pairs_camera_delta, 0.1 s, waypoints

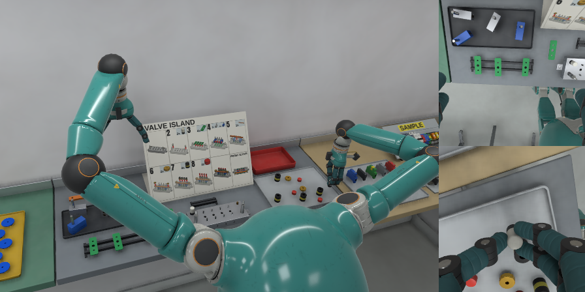R 446 136 1469, -7 84 54, 11 54 -83, 5, tips 0 -12 145, 12 10 147, -12 11 147. L -292 -12 1090, -7 82 57, 94 -15 32, 126, tips 0 75 145, 12 -74 147, -12 -74 147. Base. Camera 982, 7 -82 -57

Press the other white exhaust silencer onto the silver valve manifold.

R: position x=+0 y=+0 z=+1 rotation rx=+0.2 ry=+0.3 rz=+0.1 grip=-5 thumb thumb_x=+0 thumb_y=+10 thumb_z=-4 index index_x=+0 index_y=-7 index_z=-3 middle middle_x=+0 middle_y=-8 middle_z=-3 | L: position x=+0 y=+0 z=+0 | base forward=+0 left=+0 turn_left=+0.0
